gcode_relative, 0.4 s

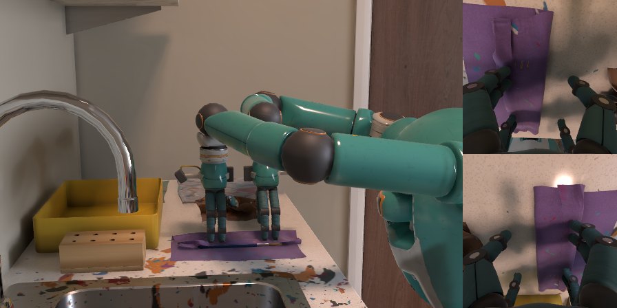R 435 -29 27, -1 0 -100, -1 100 0, 93, tips 0 -56 145, 12 55 147, -12 55 147. L 547 -29 27, 1 0 -100, 0 -100 0, 93, tips 0 55 146, 12 -54 147, -12 -55 147. Base. Camera 637 1159 412, -11 -98 -18, -99 11 -1

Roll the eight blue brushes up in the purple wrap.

T1 G91 G1 X-0.1 Y9.0 Z-5.4 A0.0 B0.0 C0.0 S93.3
T2 G91 G1 X0.1 Y9.3 Z-5.9 A0.0 B0.0 C0.0 S93.1
